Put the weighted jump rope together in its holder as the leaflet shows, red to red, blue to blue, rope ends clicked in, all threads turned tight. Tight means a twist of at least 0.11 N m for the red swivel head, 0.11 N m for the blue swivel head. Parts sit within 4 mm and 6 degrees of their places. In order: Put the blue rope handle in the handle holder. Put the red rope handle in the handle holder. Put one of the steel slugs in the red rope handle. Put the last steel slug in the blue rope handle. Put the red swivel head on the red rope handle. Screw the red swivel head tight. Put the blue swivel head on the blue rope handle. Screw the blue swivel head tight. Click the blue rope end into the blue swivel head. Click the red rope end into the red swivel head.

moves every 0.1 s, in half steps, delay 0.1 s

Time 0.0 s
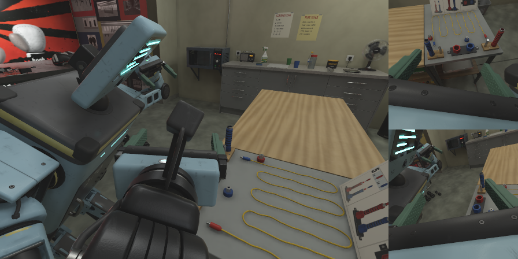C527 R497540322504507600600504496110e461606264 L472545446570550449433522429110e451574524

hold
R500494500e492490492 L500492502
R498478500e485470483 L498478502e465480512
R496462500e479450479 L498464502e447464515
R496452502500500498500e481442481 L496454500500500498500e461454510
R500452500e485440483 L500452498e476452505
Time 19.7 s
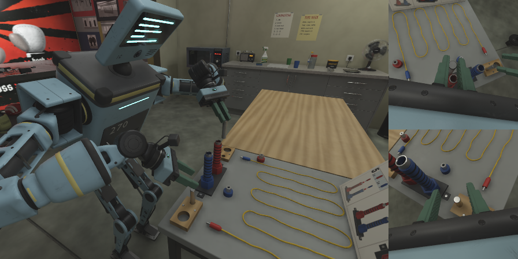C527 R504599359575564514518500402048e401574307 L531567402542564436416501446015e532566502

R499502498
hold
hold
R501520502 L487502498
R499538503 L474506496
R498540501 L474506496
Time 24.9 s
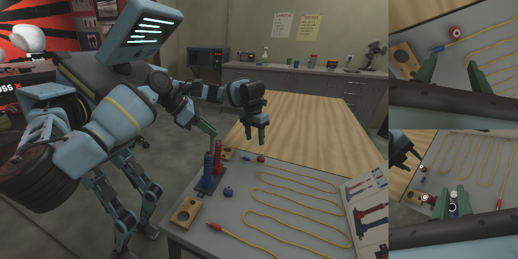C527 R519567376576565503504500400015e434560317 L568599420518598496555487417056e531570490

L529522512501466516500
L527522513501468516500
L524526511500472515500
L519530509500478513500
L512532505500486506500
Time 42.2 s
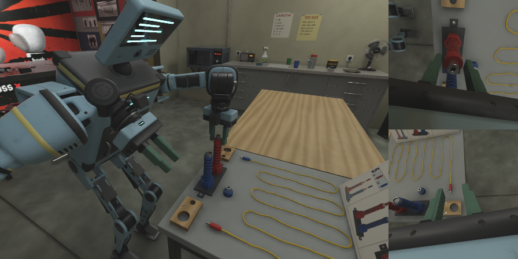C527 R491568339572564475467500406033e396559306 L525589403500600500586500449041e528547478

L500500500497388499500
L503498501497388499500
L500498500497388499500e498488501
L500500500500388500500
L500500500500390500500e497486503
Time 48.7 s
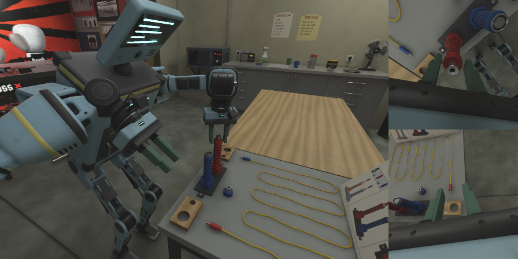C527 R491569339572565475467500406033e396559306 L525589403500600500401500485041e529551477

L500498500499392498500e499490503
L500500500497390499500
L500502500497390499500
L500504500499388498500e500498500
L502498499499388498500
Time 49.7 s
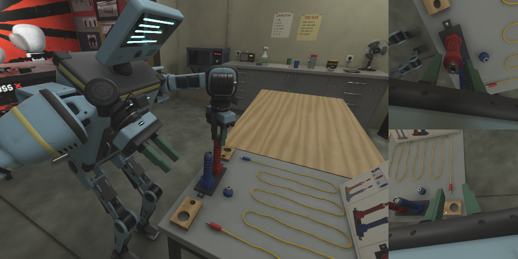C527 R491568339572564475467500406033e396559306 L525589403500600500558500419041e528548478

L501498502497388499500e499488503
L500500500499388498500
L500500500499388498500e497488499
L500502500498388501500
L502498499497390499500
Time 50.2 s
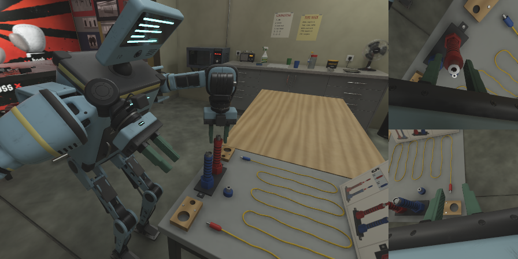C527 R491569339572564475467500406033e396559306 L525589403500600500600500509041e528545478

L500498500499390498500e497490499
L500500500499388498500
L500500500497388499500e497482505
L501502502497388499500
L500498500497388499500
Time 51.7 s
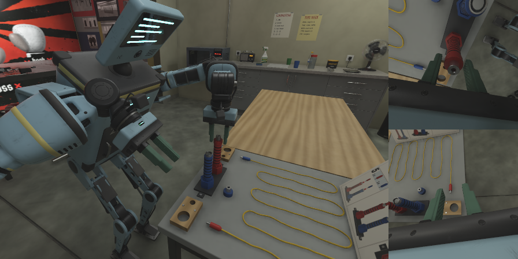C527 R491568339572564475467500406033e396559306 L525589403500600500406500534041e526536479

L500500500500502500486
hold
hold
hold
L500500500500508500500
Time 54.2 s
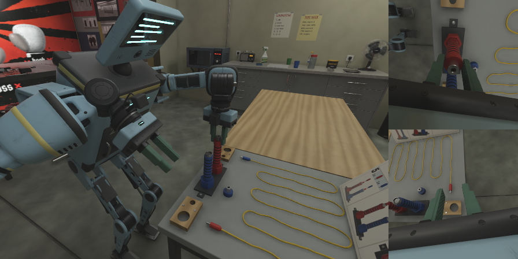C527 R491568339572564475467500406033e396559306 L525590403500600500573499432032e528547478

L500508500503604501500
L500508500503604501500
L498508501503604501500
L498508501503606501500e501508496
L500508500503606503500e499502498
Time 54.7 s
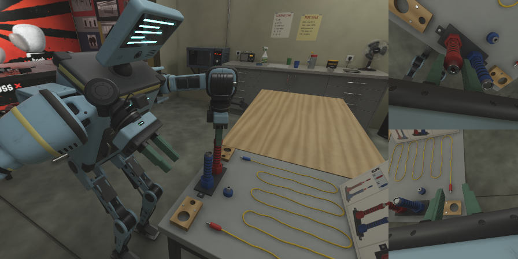C527 R491568339572564475467500406033e396559306 L525590403501600500486500401032e529549478

L500506500503606503500
L499506498503606501500
L500506500501598502500
L500504500500562500500
L499504498500526500500
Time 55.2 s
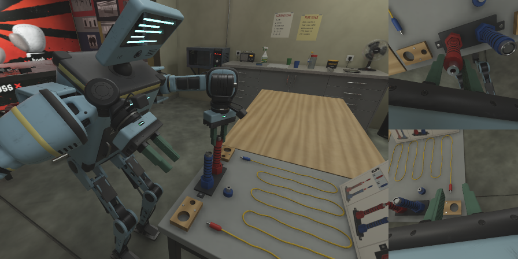C527 R491568339572564475467500406033e396559306 L525590403500600500413500450032e529551478

hold
hold
R500500500500500500523 L500504500500502500518
hold
hold
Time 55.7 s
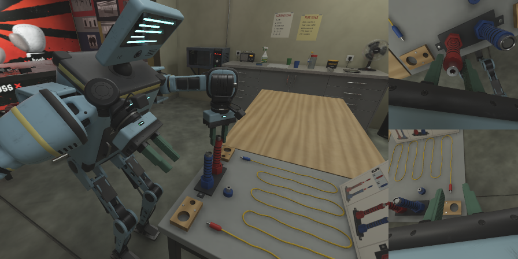C527 R491568339572564475467500406041e396559306 L525591403500600499411500455043e529551478

hold
R503502501501500502500 L500494500
R517516514503502510500 L500468500
R533534525508504518500 L501442504499498498500e496464501
R550548539512504526500 L511440522491492492500e503464529
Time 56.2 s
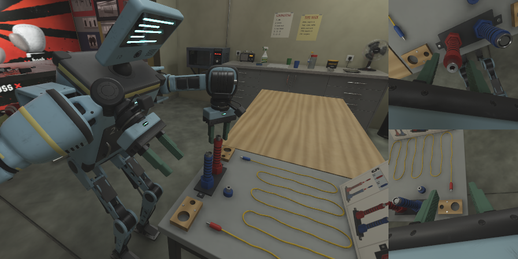C527 R494571341569568475466500406056e399559306 L525586403500600499411500455050e529550477

R560554546514504531500 L521450542483488484500e512476565
R564558551513506534500 L530468556477484480500e515488589
R562556550513506534500 L531482559474482479500
R560556550515506533500 L531486559474484479500
R560556550515506533500 L532488561474484479500
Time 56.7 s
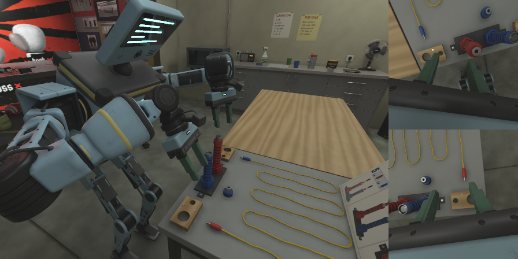C527 R510586353544588483461501408056e427561314 L532576415518597482418505443050e531544495

R560556550515506535500 L532488563474482479500
R562554550515506533500 L532486563473482479500
R560554550515506533500 L532486561474482479500
R557552549514506531500 L532486563474482479500
R548550539510504526500 L530484564474484479500
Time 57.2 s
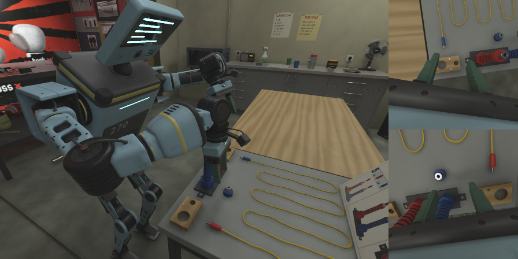C527 R526601367513599495455501410056e452564332 L540573432541584465430505429050e529549521

R536548529508504518500 L530484562474484479500
R522540516505502509500 L526488555479484479500
R510532505501500504500 L523488545482486483500
R502518499 L516492533486492490500e474504544
L511494522491494492500
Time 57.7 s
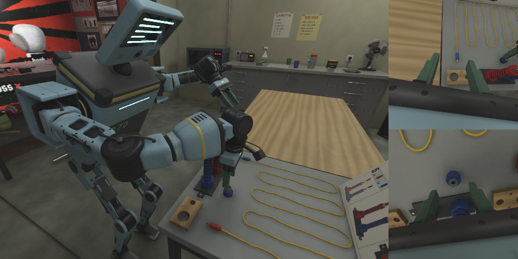C527 R533611372499600500454500411056e462567346 L547569447560567457441501419050e521554543

L504496511
L501500504
hold
hold
R502518499
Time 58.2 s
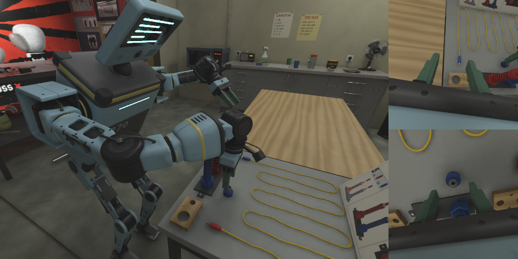C527 R533612372500600500454500411056e462568345 L548569449563564456442500418050e519554547

R505538496
R503548497
R503544497
R502536499
R500526500
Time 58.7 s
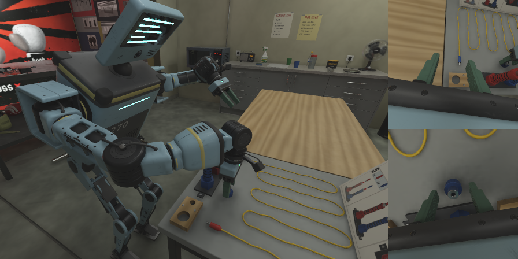C527 R534621371500600500454500411056e462572346 L548569449563564456442500418050e519554547

R500512500
hold
hold
R500500500502500499471
hold
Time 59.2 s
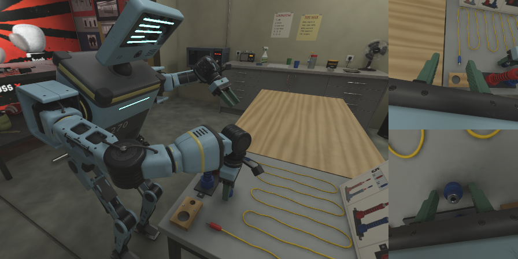C527 R534624371500600500454500411055e462574346 L548569449563564456442500418050e519554547

hold
hold
R500496500
R500470500500498500500
R502444499500492500500
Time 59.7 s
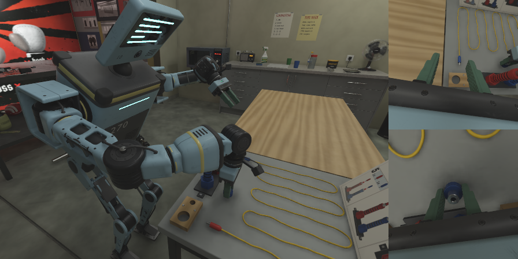C527 R534623371500600500454500411032e462574346 L548569449563564456442500418050e519554547

R504434499498478501500
R504438499498468501500
R504440499500464500500
R502440499500462500500
R498440501500462500500
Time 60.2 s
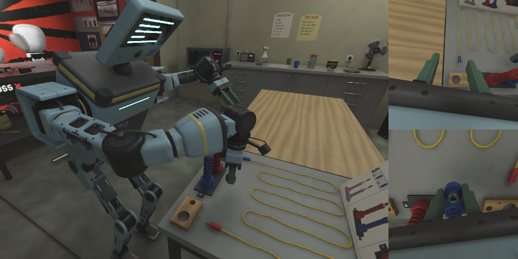C527 R535606371500600500477500403032e463565346 L548569449563564456442500418050e519554547

R491440505500462500500
R482440508500462500500
R474440512500462500500e492454488
R467440516501462502500e484438484
R460440521501462502500e479436481
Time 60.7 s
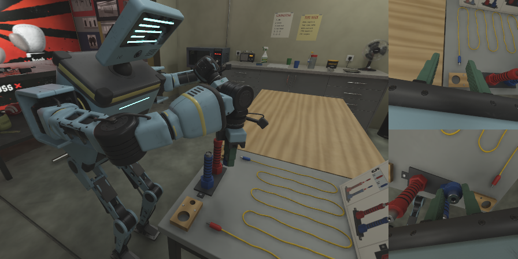C527 R531589373500600500514499401032e462555345 L548568449563564456442500418050e519554547

R453442525500462500500e478442482
R451442524500464500500e476448482
R455452523501468502500e477458486
R464464518501474502500e482468491
R476490512501484502500 L500500500
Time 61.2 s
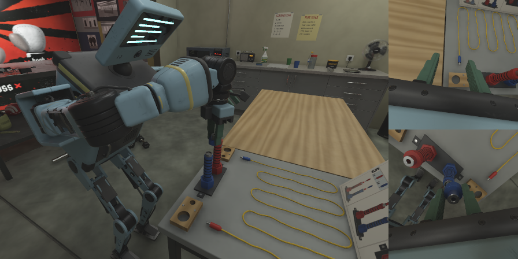C527 R518575380500600500545499411032e456540340 L548569449563564456442500418050e519554547

R487510506501492502500
R495514504
hold
hold
hold
R502518499
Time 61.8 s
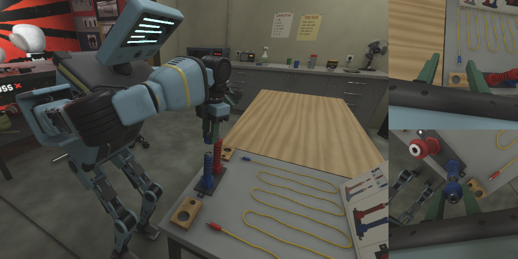C527 R516576381499600500550500413032e455539339 L548569449563564456442500418050e519554547

R503536501
R503544501
R501542502
R498536501
R500524500501498497500
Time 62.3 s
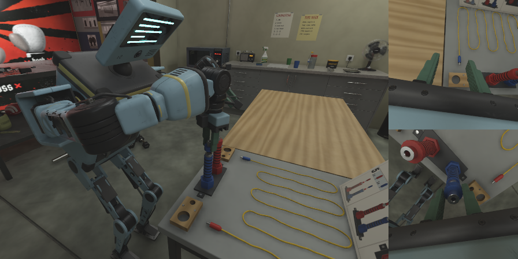C527 R516584381499600500550500413032e455543338 L548569449563564456442500418050e519554547

R500518500
R500514500500508500500
R500508500500546500500
R500510500500584500500
R502510499501602502500
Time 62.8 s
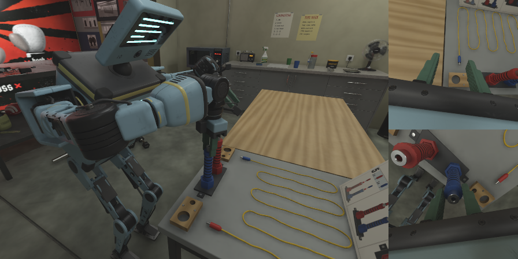C527 R516588381501600500538500407032e455545337 L548568449563564456442500418050e519554547

R500510500501606502500
R500510500501608502500e498490501
R500510500501608502500e499484503
R500510500501608502500e498490501
R500510500501606502500
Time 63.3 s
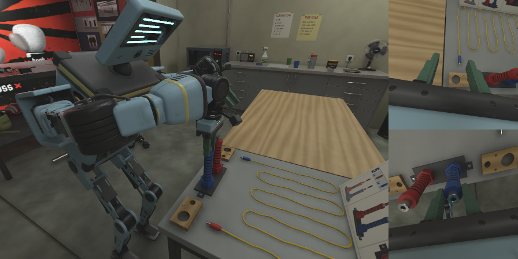C527 R516588381500600500445500417032e454542337 L548569449563564456442500418050e519554547

R500510500501608502500
R500510500499608503500
R501510502498606501500
R501510502498608501500
R500510500501608502500
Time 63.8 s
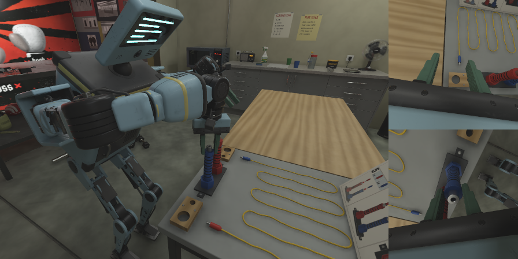C527 R516588381500600500400500500032e454540337 L548569449563564456442500418050e519554547

R502510499501600502500
R502510499501564502500
hold
R500510500500504500500
hold
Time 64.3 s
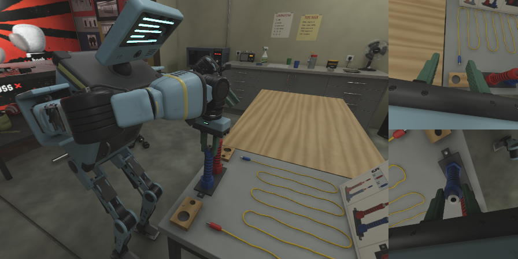C527 R516588381500600500422500563032e454538338 L548569449563564456442500418050e519554547

hold
R502510499501500502510
R502510499501500502509
R500506500500500500500
R500498500
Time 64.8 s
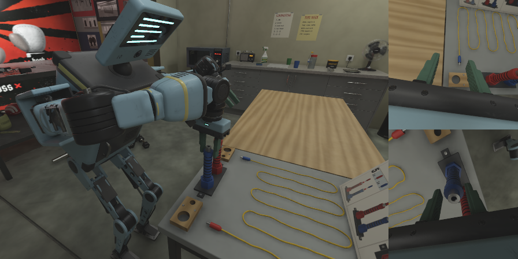C527 R516590381499600500422499563042e454539338 L548569449563564456443500418050e519554547

R500498500500492500500
R500500500500454500500
R500500500500414500500e499506498
R500498500502394499500
R500498500502388499500
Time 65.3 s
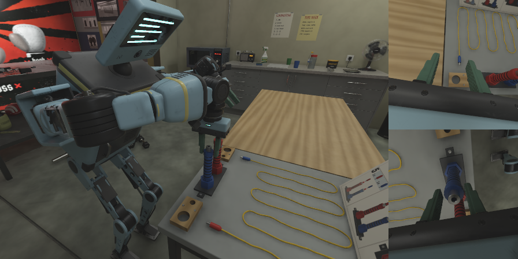C527 R516589381500600500406500534041e454539338 L548569449563564456442500418050e519554547

R500500500500388500500
R500502500500388500500
R500500500502390499500
R500498500502390499500e499504498
R500498500500388500500
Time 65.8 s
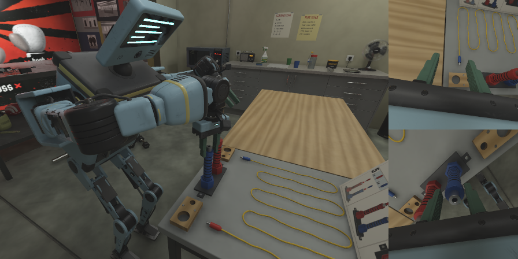C527 R516589381500600500423500436041e454543337 L548569449563564456442500418050e519554547

R502498499499388498500
R500502500500390500500
R500500500502388499500
R500500500502388499500
R499500498500390500500
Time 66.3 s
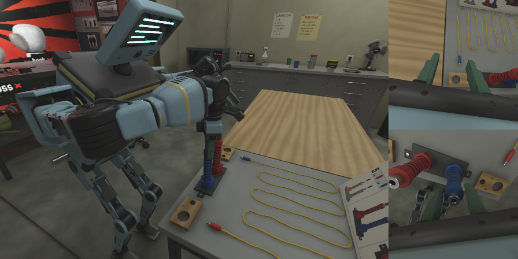C527 R516589382500600500517500401041e455545337 L548569449563564456442500418050e519554547

R500498500500390500500
R501500502502388499500
R500500500502388499500e499502498
R500500500500388500500
R500498500499390498500
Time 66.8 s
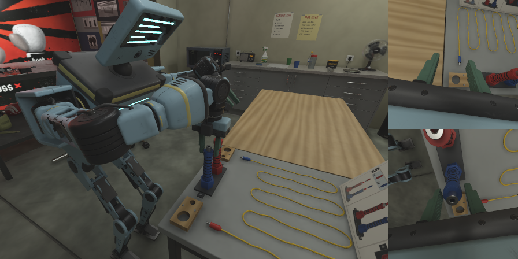C527 R516589381500600500594500465041e455548337 L548569449563564456442500418050e519554547

R500500500500388500500
R500498500500388500500
R500500500500390500500
R500500500500388500500
R500500500500388500500
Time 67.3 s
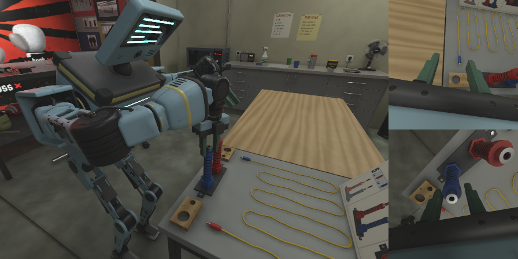C527 R516588381500600500577500563041e456549337 L548569449563564456442500418050e519554547

R500500500502388499500
R500500500500388500500
R500498500500390500500e503498503
R500498500500396500500
R500500500500436500500
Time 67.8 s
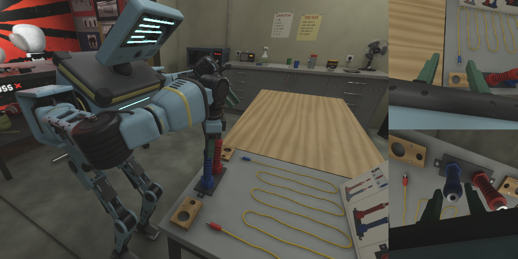C527 R516588381500600500484500599041e456551337 L548569449563564456442500418050e519554547

R500502500500478500500
hold
R500500500500500500500
R500500500500500500486
hold
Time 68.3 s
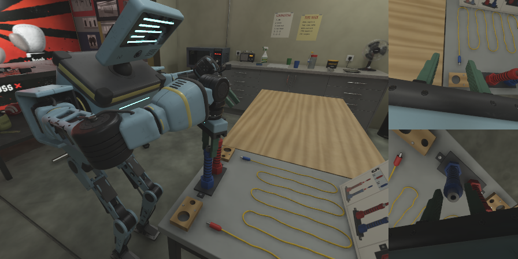C527 R516588381500600500456500590041e456551337 L548569449563564456442500418050e519554547

hold
hold
R500500500500508500500
R500500500500546500500
R500500500500588500500
